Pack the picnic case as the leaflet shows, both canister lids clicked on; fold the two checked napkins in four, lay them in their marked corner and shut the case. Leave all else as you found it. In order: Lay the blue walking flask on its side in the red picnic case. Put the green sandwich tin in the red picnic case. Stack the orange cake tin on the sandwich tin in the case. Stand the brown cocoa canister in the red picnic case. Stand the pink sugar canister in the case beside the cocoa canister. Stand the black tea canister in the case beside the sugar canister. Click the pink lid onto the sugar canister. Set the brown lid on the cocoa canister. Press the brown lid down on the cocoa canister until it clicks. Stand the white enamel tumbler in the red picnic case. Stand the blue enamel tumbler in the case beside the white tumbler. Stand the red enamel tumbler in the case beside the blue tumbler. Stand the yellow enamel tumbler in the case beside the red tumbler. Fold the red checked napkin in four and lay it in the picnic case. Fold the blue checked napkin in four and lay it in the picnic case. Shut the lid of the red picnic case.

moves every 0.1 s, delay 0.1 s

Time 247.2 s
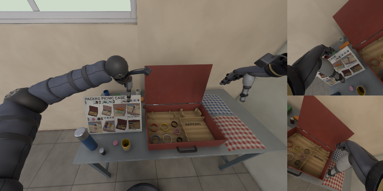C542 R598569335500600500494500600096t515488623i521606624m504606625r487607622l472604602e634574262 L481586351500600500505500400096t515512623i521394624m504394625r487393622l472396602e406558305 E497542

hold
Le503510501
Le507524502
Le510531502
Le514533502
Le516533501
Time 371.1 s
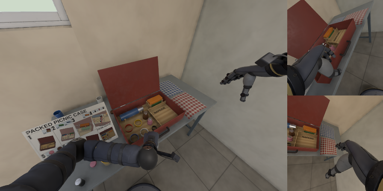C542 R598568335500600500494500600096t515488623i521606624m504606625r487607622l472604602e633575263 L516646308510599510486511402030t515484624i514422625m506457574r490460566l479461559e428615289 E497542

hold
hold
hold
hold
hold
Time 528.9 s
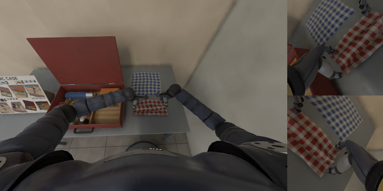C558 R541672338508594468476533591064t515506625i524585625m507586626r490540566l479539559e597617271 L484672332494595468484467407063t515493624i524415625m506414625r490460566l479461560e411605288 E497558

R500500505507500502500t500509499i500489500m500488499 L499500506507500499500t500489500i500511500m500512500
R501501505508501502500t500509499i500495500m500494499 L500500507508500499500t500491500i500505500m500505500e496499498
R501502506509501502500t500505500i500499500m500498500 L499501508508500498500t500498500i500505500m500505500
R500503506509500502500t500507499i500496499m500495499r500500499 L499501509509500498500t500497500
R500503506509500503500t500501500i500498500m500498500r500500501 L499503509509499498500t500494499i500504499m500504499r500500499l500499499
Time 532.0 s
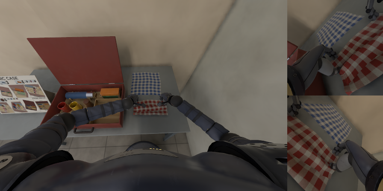C558 R541680345500600501475499597034t514522624i524571626m506571625r490541566l478539560e599620261 L483680341501600501483501401033t514477624i523429625m506429625r490460567l478460560e409611281 E497558

Rt502501500
Lm500499500
Lt501501500
Li501499500
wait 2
Rt501505500i500494500m500495500 L499504500499500501500t500496500i500504500m500504500
hold
Ri500494500m500495500 L500504500499500501500m500504500
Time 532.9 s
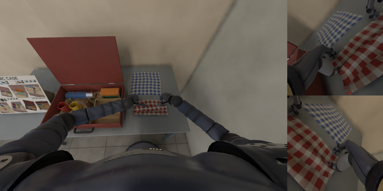C558 R541680345500600501475499597028t514524624i524567626m506568625r490541566l478539560e599620261 L483680342500600500483500401029t515476624i524431625m507431625r490460567l478460560e409611281 E497558

Rt501505500i500494500m500495500 Lt500496500i500504500m500504500
Ri500494500m500495500 L499505499m500504500
R501505500t500505500i500494500m500494500 Lt500497500i500504500m500504500
Rt500505500i500494500m500494500 Lt500496500i500504500m500504500
R501504500t500506500i500493500m500494500 L499505500m500504500
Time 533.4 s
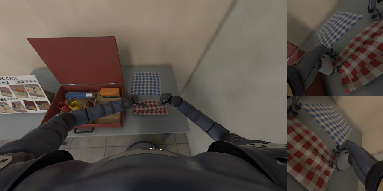C558 R541680345499600501475499597016t515528625i524559626m506560626r490541566l478539560e599620261 L483680342500600500483500401021t515472624i524436625m507437625r490460567l478460560e410611281 E497558

Rt500506500i499493500m500494500 Lt500496500i500504500m500504500
Rt500506499i499492499m500494499 Lt501495500i500504500m500505500
Rt500507499i499492498m500494499 Li500504500m500505500
Ri500493498m500494499 L498504500t501493500i500504500m500505500
R500505500t500501500m500494500 Lt501493500i500504500m500505500
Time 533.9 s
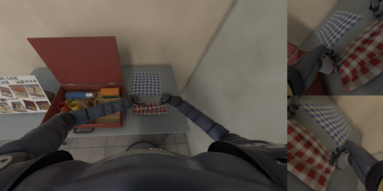C558 R541680345499600501475499597002t515534624i524550625m507552625r490541566l478539560e599620261 L483680341500600500483500401012t515469625i524442625m507443626r490460567l478460560e410611281 E497558

Rm500494500 Lt500493499i500505500m500506499
Rt501514496i497495498m499494497r500500499l501500499 Lt499493499i499505500m500506499
R501505499t503528489i496489495m498490493r500500497l501500497 Lt499494500i499505500m500506500
Rt504538482i494484492m498486489 Li500505500m500505500
Rr500500497l501500497 Lt500494500i500506499m499505500
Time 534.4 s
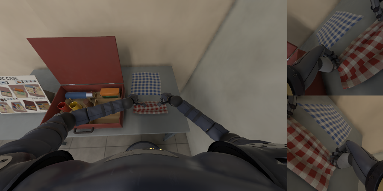C558 R540680345499600501475499597000t514537624i525548625m504548624r490541564l479539557e599620261 L483680342500600500483500401000t515462625i524447626m507450626r490460567l478460560e410611281 E497558

Rt505534483i493485493m501486491r500500497l501500497 Lt500496499i499503499m499502499
Lt501481493i497509496m499509495r500500498l501500499
Rt505534483i493483491m499485491r500500497l500500498 Lt503469486i495515494m498515492r500500497l501500497
Rr500500497l500500498 Lt504462480i494519491m497518489r500500497
Rl500500498 Lr500500497l501500497
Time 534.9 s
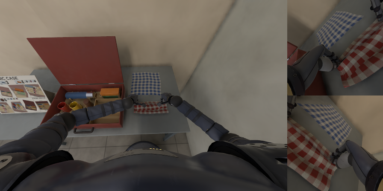C558 R540680345499600501475499597000t515538624i525549625m506548624r491540559l479539554e599620261 L483680341500600500483500401000t516460625i524450626m507452625r490460564l479460557e410611281 E497558

Rr500501497l500501498 Lr500500497
Lr500500497l500500498
Lt504464481r500500497l500500498
R502503500r499501499l500501499 L499502500r500500497l500500498
R502498499 L499498500l500499498
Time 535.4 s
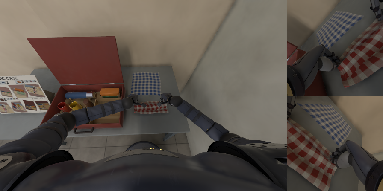C558 R540680345499600501475499597000t515539624i524548625m506548624r490541557l479540551e599620261 L483680341500600500483500401000t516459625i525450626m506453625r490460559l479460554e410611281 E497558

R502493499r499501499 L499493500r500499498l500499498
R502489500r500502499l500501500 L499487501l500499498
R501486500i494484492 L499484500r499499498
R500483500 L500483500r499499499l500499499
R500481500 L500482500
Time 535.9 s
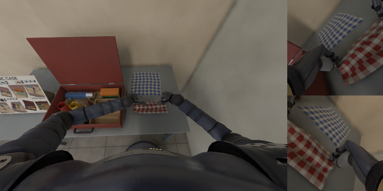C558 R541674344500600501475499597000t516543623i524547624m506549625r490543556l478542551e601618260 L483674341499600499483499401000t516459625i525450626m506453625r490459557l478459551e408609281 E497558

R500480500501500500500 L500481500501500500500r500498499
R500483500 L500483500
R500491499 L500491500501500500500
L500497500
hold
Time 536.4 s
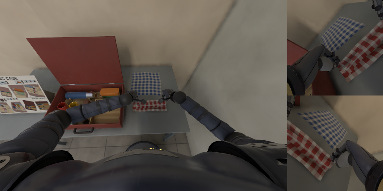C558 R541667344500600502476498597000t516543623i524547625m506549625r490543556l478542551e602617261 L483667341500600501483501401000t516459625i525450626m506453625r490457556l478458551e406607282 E497558

L500500500
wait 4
R500494501501500501500 L500495500501500500500
R500488501502500501500 L500489500e496495503
R500484500502500500500 L500484500502500499500e495493504
R500482500502500500500 L500482500502500499500
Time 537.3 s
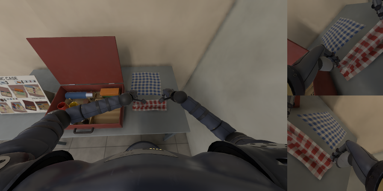C558 R541664344499600503475497597000t516543623i524547625m506549625r490543556l478542551e604616261 L483664341500600502483502401000t516459625i525450626m506453625r490457556l478458551e405606283 E497558

R500480501502500501500 L500480500502500500500
R500478500502500501500 L500478501502500500500
R500476500503500501500 L500476501503500500500
R500475501503500501500 L501474500503500499500
R500474501503500500500 L501473500503500499500
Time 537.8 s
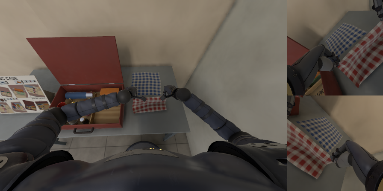C558 R541652345497600508476492597000t516543623i524547625m506549625r490543556l478542551e606614261 L483652341501600507484507402000t516459625i525450626m506454625r490457556l478458551e402603284 E497558

R500473500503500500500 L500473501503500499500
R500472500503500501500 L499472501503500500500e496490506
R500471501503500501500 L499472501503500500500e496489507
R500472501503500501500 L500472501503500499500e497490507
R500472500503500501500 L501473501503500499500
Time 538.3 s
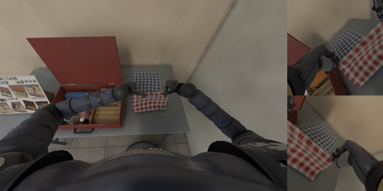C558 R541637346496599514476486596000t516543623i524547625m506549625r490543556l478542551e608612264 L483637342502599513484513402000t516459625i525450626m506454625r490457556l478458551e400598287 E497558

R500473500e505492508 L500473502503500500500
R500474501502500500500e505491509 L500474501503501500500
R500476501503500501500e503494507 L500475501503500499500
R500478500503500501500 L500478501503500499500
R500479500 L500479502
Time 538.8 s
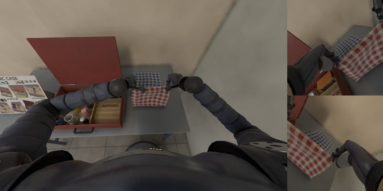C558 R541623346495598519476480595000t516543623i524547625m506549625r490543556l478542551e610608268 L483623343503598518484519403000t516459625i525450626m506454625r490457556l478458551e400594289 E497558

R500481500502500500500 L500481501502500500500
R500484500502500500500 L500484501502500500500
R500487500 L500487500502500499500
R500491500501500501500 L500492500
R500497500
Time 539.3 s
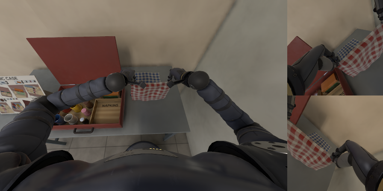C558 R541615346495598521476478595000t516543623i524547625m506549625r490543556l478542551e610607271 L483615344504598522484522404000t516459625i525450626m506454625r490457556l478458551e400592291 E497558

hold
L500500500
hold
hold
hold
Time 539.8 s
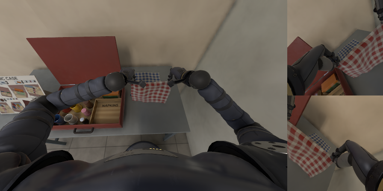C558 R541614346494597522476477594000t516543623i524547625m506549625r490543556l478542551e610607271 L483614344504597522484522404000t516459625i525450626m506454625r490457556l478458551e400592291 E497558

hold
hold
hold
hold
hold
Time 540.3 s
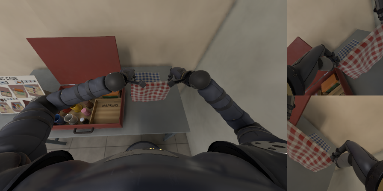C558 R541614346494597522476477594000t516543623i524547625m506549625r490543556l478542551e610607271 L483614344504597522484522404000t516459625i525450626m506454625r490457556l478458551e400592291 E497558

hold
hold
hold
hold
hold
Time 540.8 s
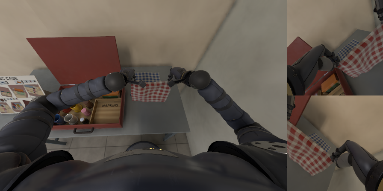C558 R541614346494597522476477594000t516543623i524547625m506549625r490543556l478542551e610607271 L483614344504597522484522404000t516459625i525450625m506454625r490457556l478458551e400592291 E497558

hold
hold
hold
hold
hold
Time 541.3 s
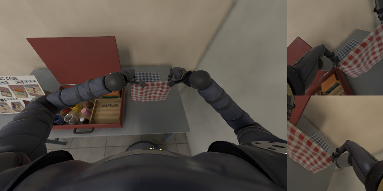C558 R541614346494597522476477594000t516543623i524547625m506549625r490543556l478542551e610607271 L483614344504597522484522404000t516459625i525450626m506454625r490457556l478458551e400592291 E497558

hold
hold
hold
hold
R500504499 L500504499
R500509498 L500509498
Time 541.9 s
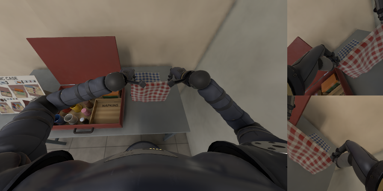C558 R541615346494597522476477594000t516543623i524547625m506549625r490543556l478542551e610607270 L483615344504597522484522404000t516459625i525450626m506454625r490457556l478458551e400592291 E497558

R500512497 L500512496
R500512495 L500512495
R500512492 L500512492
R500511489 L500512489
R501511486 L500511487e497504495
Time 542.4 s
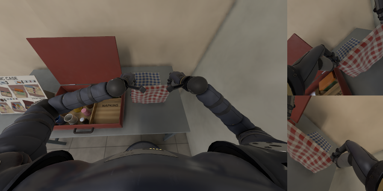C558 R541621343494597522476477594000t516543623i524547625m506549625r490543556l478542551e611608265 L483621340504597522484522404000t516459625i525450626m506454625r490457556l478458551e399595288 E497558

R501511485 L501511485
R500511484 L501511484
R500513484499500499500 L501513483
R500514483 L501514483498500501500
R500515484498500499500 L500515484497500501500
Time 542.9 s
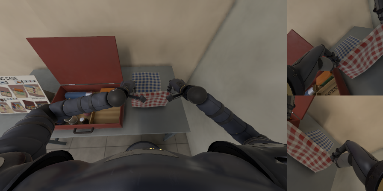C558 R541628334495598521476478595000t516543623i524547625m506549625r490543556l478542551e614609256 L484628332504598521484521404000t516459625i525450626m506454625r490457556l478458551e398599284 E497558

R501515484497500500500 L500515484497500501500
R501515484497500500500 L501515484497500500500
R500516484497500499500 L501516484497500500500
R500517485497500499500 L500516485498500501500e499505493
R500516485497500499500 L500516485498500501500e499504494
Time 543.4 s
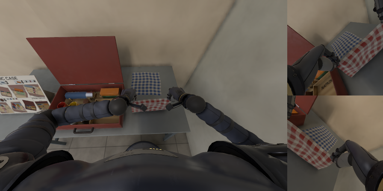C558 R541636325495599516476483596000t516543623i524547625m506549625r490543556l478542551e615609249 L484636323503599516484516403000t516459625i525450626m506454625r490457556l478458551e398603280 E497558

R501515485497500499500 L501516485497500500500
R501515485 L501515485497500500500
R501515485498500499500 L500514485498500501500
R500514485497500499500 L500514485498500501500
R500512486 L501513487498500500500
